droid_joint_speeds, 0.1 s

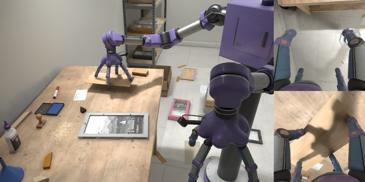R joints 23 51 77 94 -130 -1, 549 -649 82, 3 -1 -100, 79 61 1, 124, tips 0 -74 179, 122 0 175, 0 69 179, -121 0 176. L joints 81 3 30 55 -146 140, 790 319 290, -2 6 -100, -8 -100 -6, 195, tips 0 110 179, 110 0 179, 0 -110 179, -110 0 179. Camera 1265 559 855, -51 -67 -54, -78 62 -4

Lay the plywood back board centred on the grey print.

[0.19, -0.47, 0.17, -0.18, -0.43, 0.36, 0.44, 0.000, 0.000, 0.000, 0.000, 0.000, 0.000, 0.000, 0.000, 0.000, 0.000, 0.000, 0.000, 0.00, 0.00, 0.01, 0.01, -0.01, 0.01, 0.00, 0.000, 0.000, 0.000, 0.000, 0.000, 0.000, 0.000, 0.000, 0.000, 0.000, 0.000, 0.000]
